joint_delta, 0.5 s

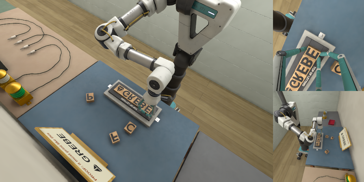R joints 61 21 -88 121 61 -97 92, 391 52 45, 0 -1 -100, 99 11 0, 38, tips 0 -54 200, 10 6 199, -9 6 199. Torso joints 444. Base. Camera 760 207 779, -48 -32 -81, -68 73 11

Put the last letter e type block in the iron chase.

R499501499500498501499516t500487500i506504499m494504499
